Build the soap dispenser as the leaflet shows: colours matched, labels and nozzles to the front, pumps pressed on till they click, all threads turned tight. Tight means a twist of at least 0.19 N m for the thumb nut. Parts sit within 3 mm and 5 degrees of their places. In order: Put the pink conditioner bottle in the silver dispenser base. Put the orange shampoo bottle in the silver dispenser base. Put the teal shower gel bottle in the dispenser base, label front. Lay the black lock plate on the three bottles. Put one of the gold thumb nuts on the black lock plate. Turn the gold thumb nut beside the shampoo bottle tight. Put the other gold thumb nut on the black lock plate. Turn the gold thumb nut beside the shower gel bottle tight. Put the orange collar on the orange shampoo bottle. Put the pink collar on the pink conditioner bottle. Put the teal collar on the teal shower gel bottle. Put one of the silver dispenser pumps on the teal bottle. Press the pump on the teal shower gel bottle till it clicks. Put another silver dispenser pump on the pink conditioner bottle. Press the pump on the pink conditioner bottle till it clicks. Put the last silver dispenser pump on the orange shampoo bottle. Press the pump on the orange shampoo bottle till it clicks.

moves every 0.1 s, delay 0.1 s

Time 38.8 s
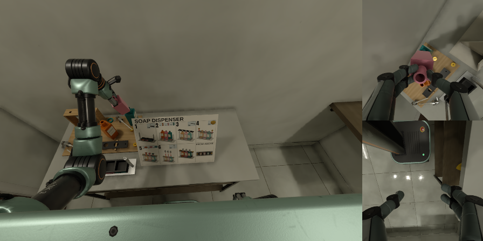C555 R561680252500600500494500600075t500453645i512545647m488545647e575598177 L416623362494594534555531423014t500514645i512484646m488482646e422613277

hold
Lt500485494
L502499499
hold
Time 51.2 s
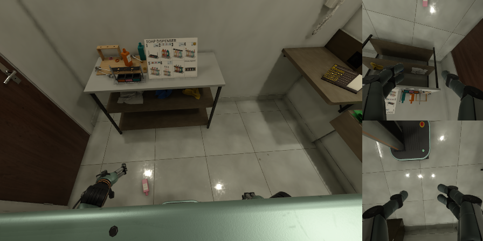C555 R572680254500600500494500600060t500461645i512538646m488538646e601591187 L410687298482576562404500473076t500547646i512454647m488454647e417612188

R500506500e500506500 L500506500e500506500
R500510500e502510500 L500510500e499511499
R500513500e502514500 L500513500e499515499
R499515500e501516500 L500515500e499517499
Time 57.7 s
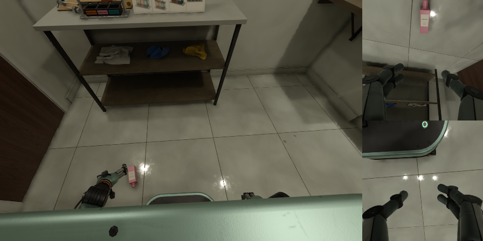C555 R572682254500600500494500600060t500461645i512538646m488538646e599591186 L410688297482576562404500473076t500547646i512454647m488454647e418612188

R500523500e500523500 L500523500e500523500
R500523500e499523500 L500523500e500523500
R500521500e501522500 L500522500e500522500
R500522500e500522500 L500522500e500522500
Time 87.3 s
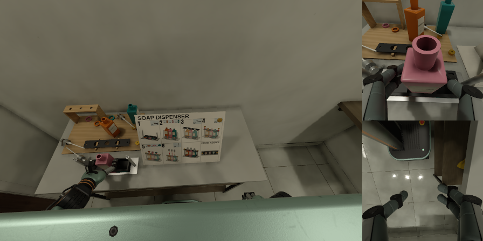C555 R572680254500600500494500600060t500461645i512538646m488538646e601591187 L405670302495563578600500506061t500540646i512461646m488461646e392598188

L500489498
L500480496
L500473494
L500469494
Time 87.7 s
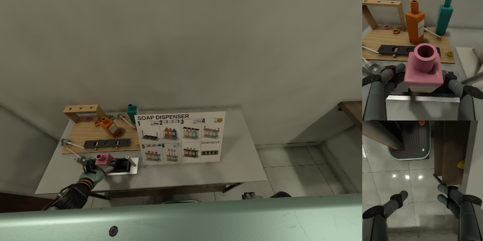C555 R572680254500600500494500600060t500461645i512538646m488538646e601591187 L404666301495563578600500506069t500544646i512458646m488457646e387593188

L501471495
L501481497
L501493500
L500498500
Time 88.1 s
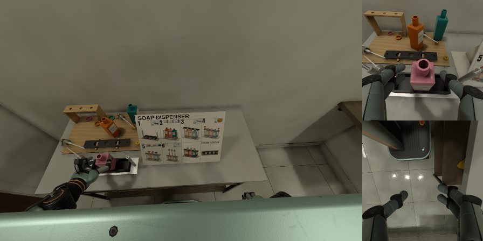C555 R572680254500600500494500600060t500461645i512538646m488538646e601591187 L405655299496563577600500505069t500544646i512458646m488457646e371576197

hold
hold
hold
L500496503500500505500t500502500i500497500m500498500
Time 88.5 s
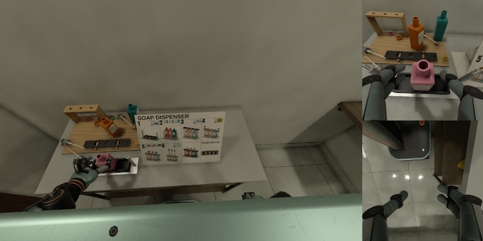C555 R572680254500600500494500600060t500461645i512538646m488538646e601591187 L405655299495563578600500506069t500544646i512458646m488457646e370576198

L500491505500501510500
L501484508500501518500t500502500
L501479510500502525500i500499500
L501476512500502530500
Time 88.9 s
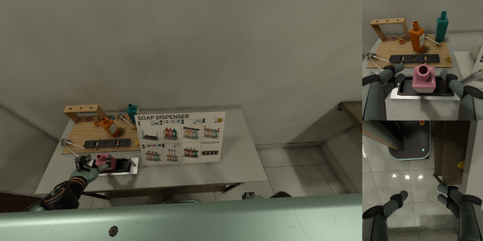C555 R572680254500600500494500600060t500461645i512538646m488538646e601591186 L405652301488562578599514505073t500545646i512455646m488456646e375581194

L500475512500503532500
L499473514499503534500
L499472516496505535500
L498474518490506534500
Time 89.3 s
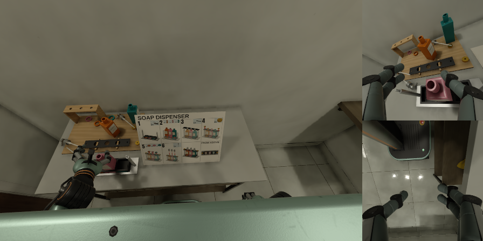C555 R572680254500600500494500600060t500461645i512538646m488538646e601591187 L404641306465552578584555502073t500546646i512455646m488455646e403603185

L497476519484507532500
L496479518479507528500
L496482518474506524500
L497484518470506521500
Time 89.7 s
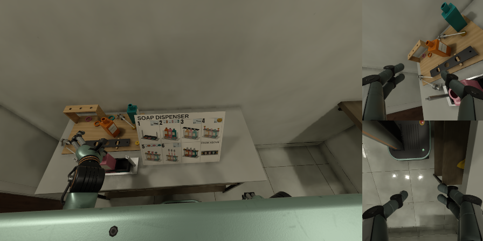C555 R572680254500600500494500600060t500461645i512538646m488538646e601591187 L402631313450548572552583481073t500546646i512455646m488455646e426618193

L498486519467507519500
L498488519467509517500
L497490519467511516500
L496491519468514514500
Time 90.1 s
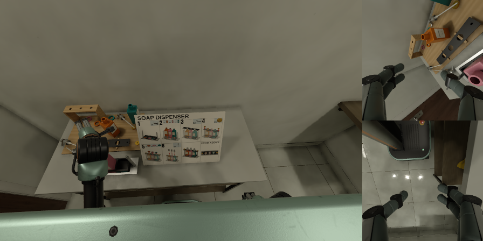C555 R572680254500600500494500600060t500461645i512538646m488538646e601591186 L401626320441561553525577441073t500546646i512455646m488455646e440628219

L495492519469516512500
L495492519470519510500
L495494520470521509500
L495496519472524508500
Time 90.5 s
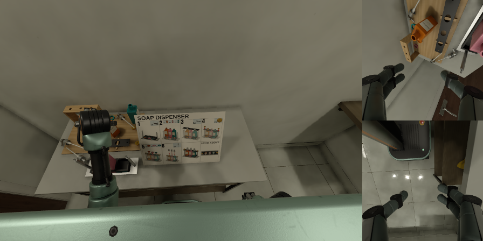C555 R572680254500600500494500600060t500461645i512538646m488538646e601591186 L399623327440570537497545411073t500546646i512455646m488455646e439628241

L495498518475526508500
L495499518478530507500
L495501517481531506500
L495502517484533505500
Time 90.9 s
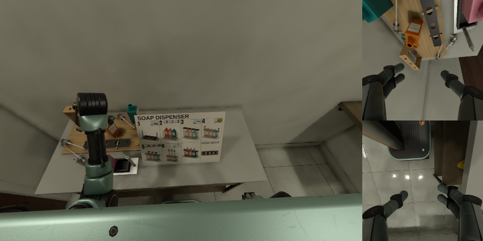C555 R572680253500600500494500600060t500461645i512538646m488538646e601591186 L398622335444577532460508409073t500546646i512455646m488455646e431625253

L495505516484534503500
L495507515484534500500
L495509514483534498500
L495511513483533497500
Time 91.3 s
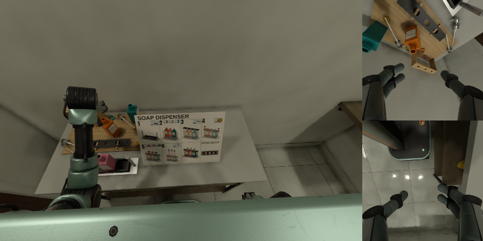C555 R572680254500600500494500600060t500461645i512538646m488538646e601591186 L396624342456582536423487437073t500546646i512455646m488455646e418622256

L496513513482533495500
L496514513482533494500
L496514513482533494500
L497515512482532494500
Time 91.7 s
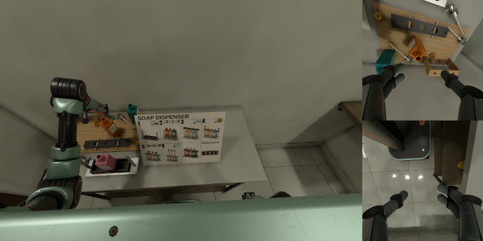C555 R572680254500600500494500600060t500461645i512538646m488538646e601591186 L395630348478593529403482483073t500546646i512455646m488455646e406615262

L497516512482532494500
L498518511482530494500
L498521510485526495500
L499523507489520496500
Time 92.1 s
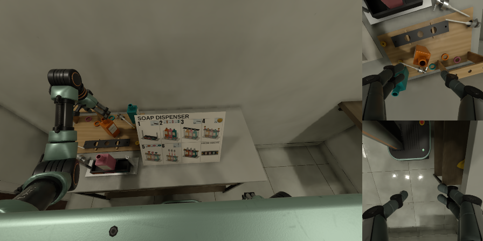C555 R572680253500600500494500600060t500461645i512538646m488538646e601591186 L394637353496599510405493530073t500546646i512455646m488455646e405609273

L499519503494510498500
L499511499499503500500
hold
hold
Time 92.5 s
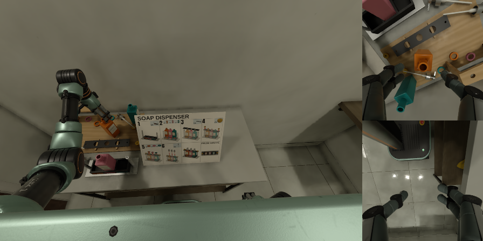C555 R572680253500600500494500600060t500461645i512538646m488538646e601591186 L393645354500600499412501548073t500546646i512455646m488455646e407606278

hold
hold
hold
hold
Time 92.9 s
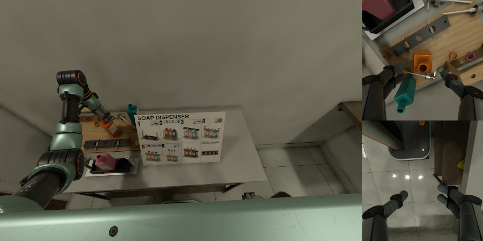C555 R572680253500600500494500600060t500461645i512538646m488538646e601591186 L393646354500600500412500548073t500546646i512455646m488455646e407606278

hold
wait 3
L501499498
hold
hold
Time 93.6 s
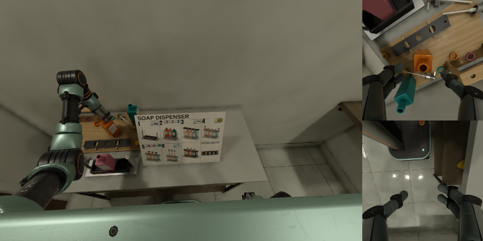C555 R572680253500600500494500600060t500461645i512538646m488538646e601591186 L393646354500600500412500548073t500546646i512455646m488455646e407606278

hold
L499502499
L499506499
L499512498
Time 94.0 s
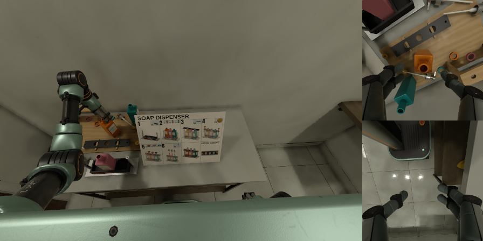C555 R572680253500600500494500600060t500461645i512538646m488538646e601591186 L393646354500600500412500548073t500546646i512455646m488455646e407606278

L499517498500499500500
L498520498
L499520498
L500518498
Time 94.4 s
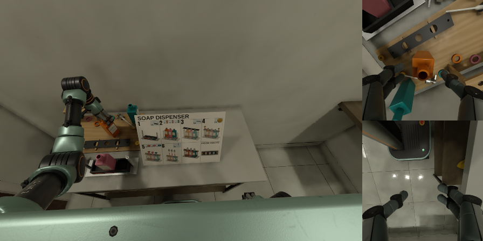C555 R572680253500600500494500600060t500461645i512538646m488538646e601591186 L393654354500600500412500547073t500546646i512455646m488455646e408607277

L500517498500500500500
L500516499
L500514499
L500510499
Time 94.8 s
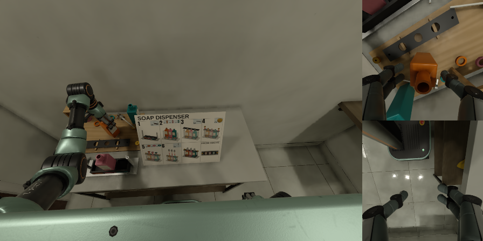C555 R572680253500600500494500600060t500461645i512538646m488538646e601591186 L393661353500600500412500547073t500546646i512455646m488455646e409609276

L500506499
hold
L500500499
hold
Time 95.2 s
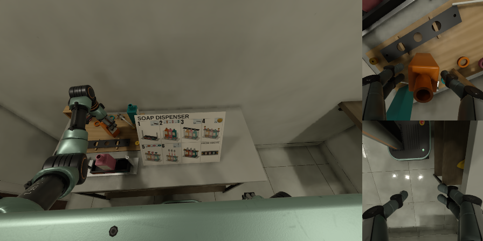C555 R572680253500600500494500600060t500461645i512538646m488538646e601591186 L393664353500600500412500547073t500546646i512455646m488455646e410609276

Lt500492500i500509500m500509500
Lt500488500i500512500m500512500
Lt500488500i500512500m500512500
Lt500488500i500512500m500512500
Lt500488500i500512500m500512500
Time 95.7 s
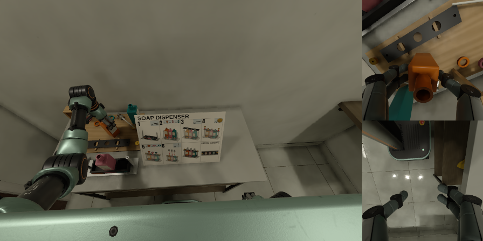C555 R572680253500600500494500600060t500461645i512538646m488538646e601591186 L393664353500600500412500547051t500535646i512466647m488466646e410609276

Lt500499500i500501500m500501500
Lt500490497i500505498m500505498
Lt500480494i500512497m500512497
Lt500474491i500518495m500518495
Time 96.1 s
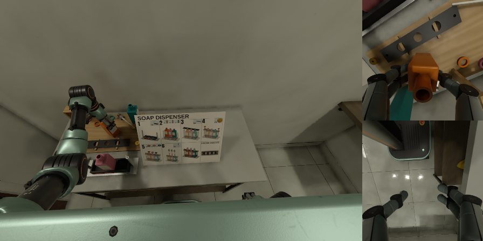C555 R572680253500600500494500600060t500461645i512538646m488538646e601591186 L393663353500600500412500547048t500533646i512468647m488468647e410609276

Lt500476492i500519495m500519495
Lt500476492i500521495m500520495
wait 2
L500493499
L499486498500501500500
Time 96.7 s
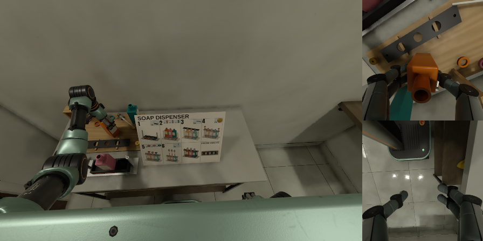C555 R572680253500600500494500600060t500461645i512538646m488538646e601591186 L393663353500600500412500547046t500531645i512468646m488468646e410609276

L495475493500504500500
L489469485500508500500
L478475471500516500500
L470485459500523500500
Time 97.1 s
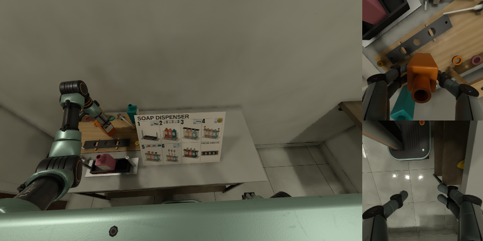C555 R572680253500600500494500600060t500461645i512538646m488538646e601591186 L390654349500600500416500554046t500531645i512468646m488468646e406609273

L467492451500528500500
L472492448500530500500
L487492446499530500500
L502491445499530500500
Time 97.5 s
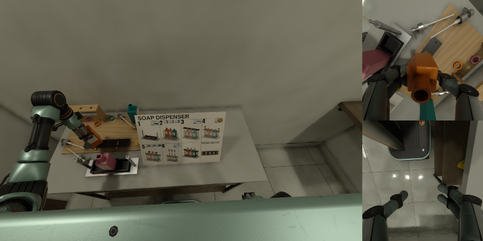C555 R572680253500600500494500600060t500461645i512538646m488538646e602591186 L378650330499600500443499582046t500531645i512468646m488468646e390608255

L516491446499530499500
L524492449500528499500
L526498454500524499500
L522504463499519499500
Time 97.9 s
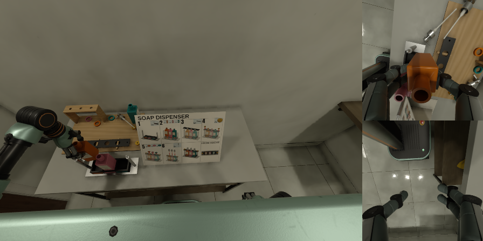C555 R572680254500600500494500600060t500461645i512538646m488538646e601591186 L385647309499600500481499598046t500531645i512468646m488468646e373595233

L513508479499511499500
L505510493
L501507500
hold
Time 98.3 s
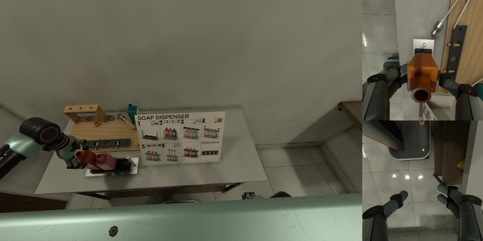C555 R572680254500600500494500600060t500461645i512538646m488538646e601591187 L389651301500600500495500600046t500531645i512468646m488468646e367586225

L500499500500500500500
hold
hold
hold
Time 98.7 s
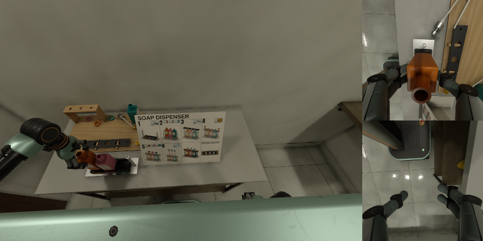C555 R572680254500600500494500600060t500461645i512538646m488538646e601591186 L389651301500600500495500600046t500531645i512468646m488468646e368587225

hold
hold
L500499500
L500499501
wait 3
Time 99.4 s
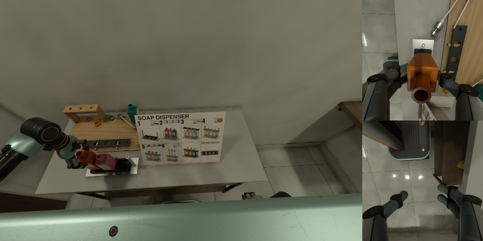C555 R572680254500600500494500600060t500461645i512538646m488538646e601591186 L389651302500600500495500600046t500531645i512468646m488468646e368588225

L501500500
L500502500
L500504500499500500500
L500504500
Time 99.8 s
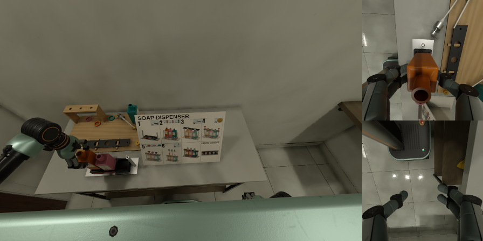C555 R572680254500600500494500600060t500461645i512538646m488538646e601591186 L389652302500600499495501600046t500531645i512468646m488468646e369589225

L500504500499500500500
L500503500
L500504500499500500500
L500504500
